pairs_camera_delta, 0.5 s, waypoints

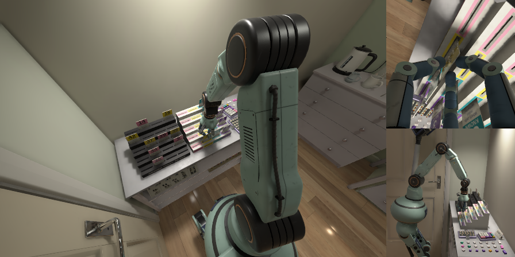R 85 32 767, 1 65 76, -48 -66 58, 19, tips 0 -17 146, 15 9 146, -15 9 147. Base. Head -29 52. Camera 1525, 0 -62 -79

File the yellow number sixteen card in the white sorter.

position x=-37 y=-50 z=-42 grip=-1 thumb thumb_x=+0 thumb_y=+0 thumb_z=-1 index index_x=+1 index_y=+0 index_z=+0 middle middle_x=+1 middle_y=+0 middle_z=-1 | base forward=+0 left=+0 turn_left=+0.0 | head pan=+0.1 tilt=+0.0
